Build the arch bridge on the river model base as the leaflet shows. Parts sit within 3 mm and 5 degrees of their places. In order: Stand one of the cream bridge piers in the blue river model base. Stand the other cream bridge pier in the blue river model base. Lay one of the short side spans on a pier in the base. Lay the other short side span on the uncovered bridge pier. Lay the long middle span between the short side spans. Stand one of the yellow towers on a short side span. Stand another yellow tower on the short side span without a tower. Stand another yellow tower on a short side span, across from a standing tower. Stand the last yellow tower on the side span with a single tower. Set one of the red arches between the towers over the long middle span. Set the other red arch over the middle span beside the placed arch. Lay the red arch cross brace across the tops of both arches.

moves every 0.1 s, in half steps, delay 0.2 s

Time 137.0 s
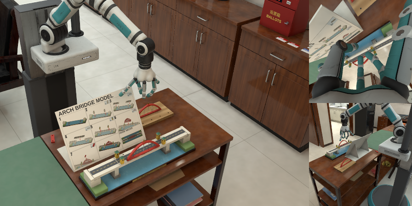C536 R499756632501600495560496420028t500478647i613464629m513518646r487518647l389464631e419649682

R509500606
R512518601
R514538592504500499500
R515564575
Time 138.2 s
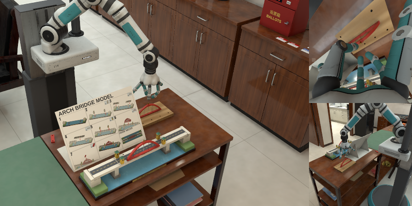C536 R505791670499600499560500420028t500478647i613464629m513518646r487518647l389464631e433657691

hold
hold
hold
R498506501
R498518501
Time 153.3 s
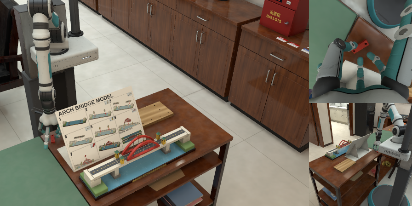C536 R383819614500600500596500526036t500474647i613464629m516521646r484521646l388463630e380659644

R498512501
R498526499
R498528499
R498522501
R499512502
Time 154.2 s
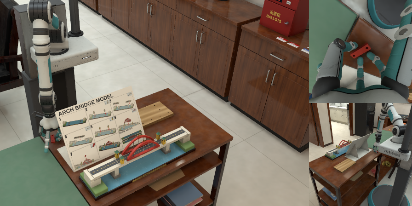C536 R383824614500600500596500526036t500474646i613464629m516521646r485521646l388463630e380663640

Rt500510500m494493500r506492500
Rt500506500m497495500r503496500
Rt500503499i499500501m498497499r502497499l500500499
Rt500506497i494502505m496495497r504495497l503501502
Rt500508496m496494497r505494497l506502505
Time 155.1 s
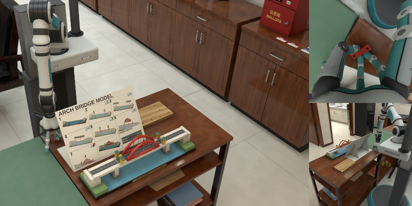C536 R383824613500600500596500526017t500484645i607465634m510514645r491514646l397466637e380664640

R500416500i494502504r502494497
R501398496i493502504
R502392493i493502504
R507392489i493502504
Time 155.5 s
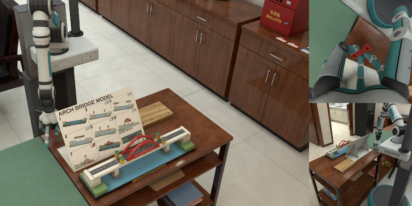C536 R383813613500600500596500526017t500484646i600468639m510514646r490514646l400467640e379655648

R510392486i494502503m498495498
R511394482500498500500
R514394479
R522396476502498499500
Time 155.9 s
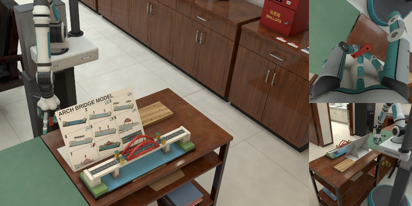C536 R384791611500600499596500526017t500484646i592470644m509514646r490513646l401467640e378642666

R529398472502494499500
R536404468500490500500
R543408464500486500500
R555416462502486499500
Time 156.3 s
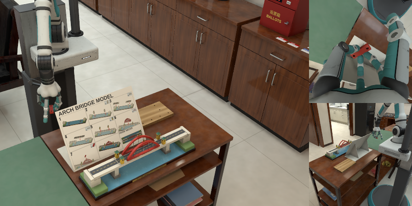C536 R389768606500600499596500529017t500484646i590471645m509514646r490513646l401467640e377636679

R565426461502486499500
R578440459500484500500
R586454459500484500500
R592468459501486498500
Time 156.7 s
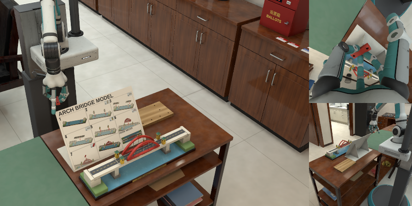C536 R401750598499600500592501538017t500484646i590471645m509514646r490513646l401467640e379635682

R597480462501486498500
R601492467499486498500
R602504471499486498500i499500501m499495498
R601514473499486498500
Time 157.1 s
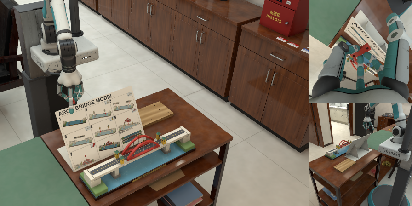C536 R423743588499600500587500549017t500484646i590471645m509514646r490513646l401467640e389640673

R599520476500488500500
R598526478500492500500
R599532480498496499500
R598538485
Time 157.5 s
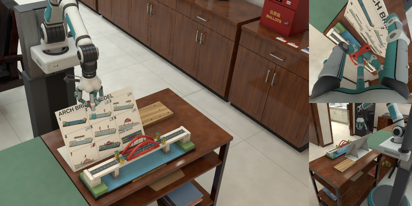C536 R443745583499600501582500557017t500484646i589471645m510513646r490513646l401467640e397646666

R596542485
R594546486499500498500
R593548488
R591552491
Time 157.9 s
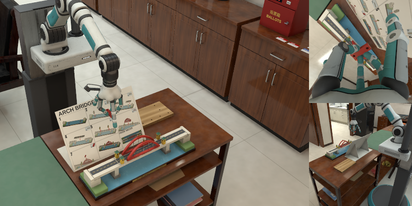C536 R467755579499600500581501558017t500484646i589471646m510513646r490513646l401467640e412660656

R589554491
R584558493
R576560496
R560554496
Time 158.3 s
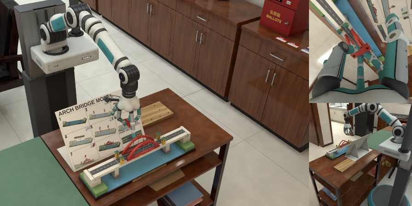C536 R485765577499600500581501558017t500484646i589471646m510513646r490513646l401467640e422673651

R535544500
R515528500i500500499m499494497r501494497
hold
R498500501
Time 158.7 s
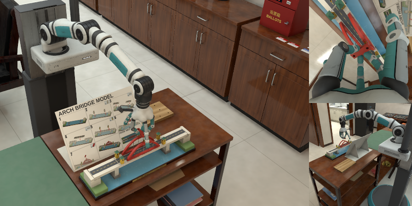C536 R498777576499600500581501558017t500484646i589471646m510513646r490513646l401467640e430689648

hold
hold
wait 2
R494496500
hold
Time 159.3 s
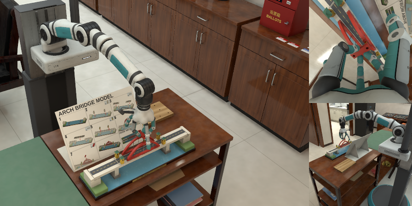C536 R499778576500600500581500558017t500483646i589471645m510513645r490513645l401467640e431691648

hold
hold
R496506501
R496510501501498502500
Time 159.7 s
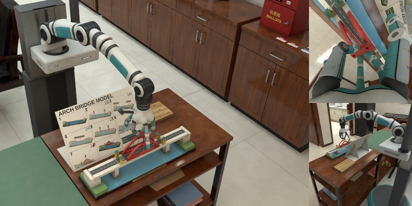C536 R499778576500600500581500558017t500483646i589471645m510513645r490513645l401467640e430690648

R496510501
R496506501
R496506499498500501500
R496506499
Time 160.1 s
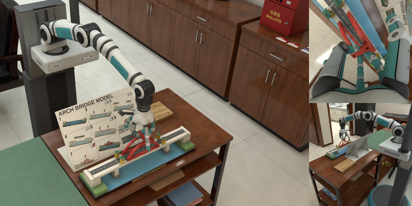C536 R498781576499600500581501559017t500483646i589471645m510513645r490513645l401467640e431692648

hold
hold
hold
R496502501
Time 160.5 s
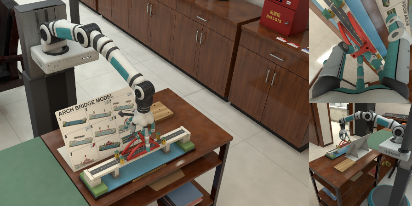C536 R498782576498600499581502559017t500483646i589471645m510513645r490513645l401467640e431692648

R496508501
R496510501
R498506501
R498502501
hold
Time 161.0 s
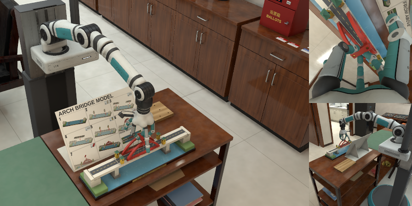C536 R498783576498600499581502559017t500483646i589471645m510513645r490513645l401467640e431693648

hold
Rt500504498m500498499r500497499
Rt500501500m500500501r501500500l499500500
Rt500499500m500501500r500501500
Rm501501500r499501500
Rt500499499
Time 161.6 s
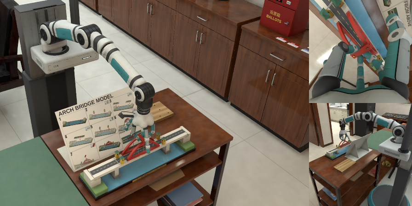C536 R498784576498600499581502559018t500482646i589471645m510514646r490514646l401468641e431693647

Rt500499500i502500499m501501500r498501500
Rt500495500i503499499m503504500r497504500
Rt500490500i513496493m505507500r495507500l493498495
Rt500488501i516495491m507510501r493510501l490497492
Rt500490501i515495490m507510501r493510501
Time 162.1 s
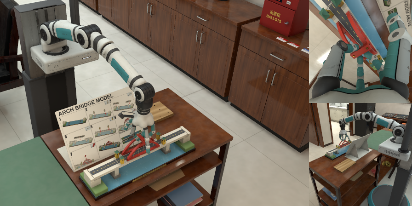C536 R498784576498600499581502559028t500477646i594470643m513517646r487517645l399467639e431694647

Rt500494500i511496491
Ri507498494l496499497
hold
Ri503499498
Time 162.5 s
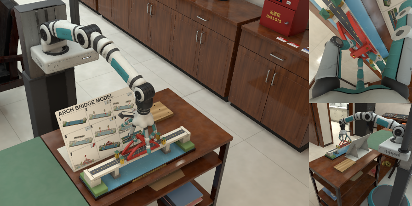C536 R498784576498600499581502559050t500467646i610464632m519527647r480527646l393465635e431693647

R496488501l496499496
R495470504l497499497
R484448515i501500499
R466432533
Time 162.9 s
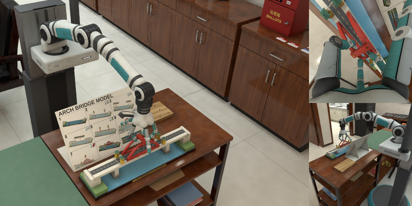C536 R498783576498600499581502559051t500466646i612464630m520527647r480527647l389464631e431693648

R453426550
R441430560i502499498
R436438566
R435442568
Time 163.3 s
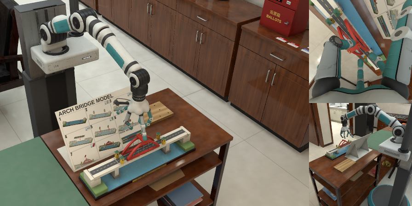C536 R491769584499600499581502559051t500466646i611464631m520527647r480527647l388464630e426676653

R435444568
R438448565
R447456554
R460468540
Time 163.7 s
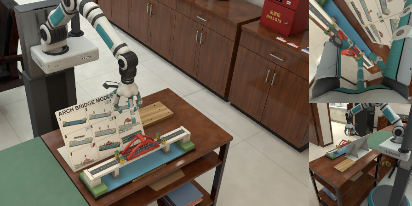C536 R476756600499600499581502559051t500466646i613463629m520527647r480527647l388464630e412652668

R476480524
hold
hold
R496500501502500499500
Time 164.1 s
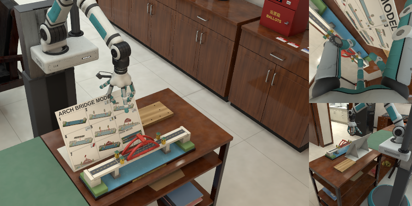C536 R471751605499600499581502559051t500466646i613463629m520527647r480527647l388464630e408646673

R496498501
hold
hold
hold
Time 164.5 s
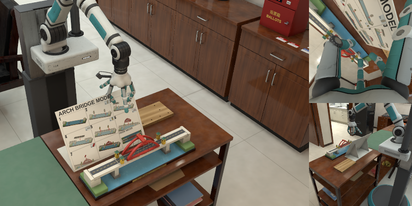C536 R471751605499600500581501559051t500466646i613463629m520527647r480527647l388464630e407646673

hold
hold
hold
hold
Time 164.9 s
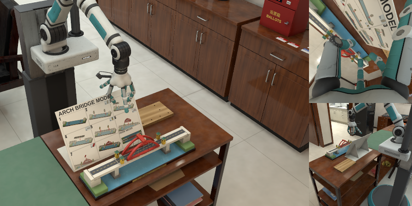C536 R471751605499600500581501559051t500466646i613463629m520527647r480527647l388464630e408646672

hold
hold
hold
hold
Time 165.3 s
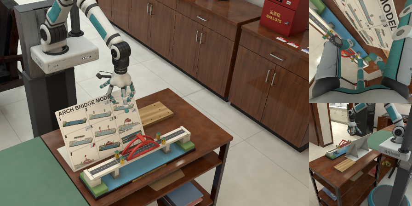C536 R471751605499600500581501559051t500466646i613463629m520527647r480527647l388464630e408646672

done
